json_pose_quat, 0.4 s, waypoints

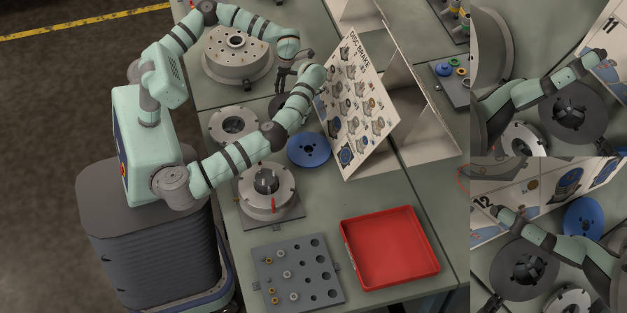R 561 70 945, -27 66 -70, -2 -73 -68, 81, tips 101 3 42, 18 99 100, 3 100 102. L 554 138 946, -13 -70 -70, 16 -71 68, 81, tips 101 -4 42, 19 -99 100, 3 -99 103. Base. Camera 66 -1219 2545, 12 58 -80, 95 -29 -7
{"right": {"position": [0.561, 0.070, 0.945], "rotation": [0.364, -0.921, -0.041, 0.130], "gripper": 0.081, "thumb": [0.101, 0.003, 0.042], "index": [0.018, 0.099, 0.100], "middle": [0.003, 0.100, 0.102]}, "left": {"position": [0.554, 0.138, 0.946], "rotation": [0.375, 0.921, 0.051, -0.093], "gripper": 0.081, "thumb": [0.101, -0.004, 0.042], "index": [0.019, -0.099, 0.100], "middle": [0.003, -0.099, 0.103]}, "base": [0.000, 0.000, 0.000]}

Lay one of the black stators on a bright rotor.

{"right": {"position": [0.559, 0.080, 0.945], "rotation": [0.371, -0.919, -0.042, 0.130], "gripper": 0.071, "thumb": [0.100, 0.003, 0.043], "index": [0.018, 0.084, 0.106], "middle": [0.003, 0.086, 0.107]}, "left": {"position": [0.554, 0.128, 0.947], "rotation": [0.381, 0.918, 0.050, -0.094], "gripper": 0.069, "index": [0.017, -0.085, 0.106], "middle": [0.003, -0.085, 0.107]}}
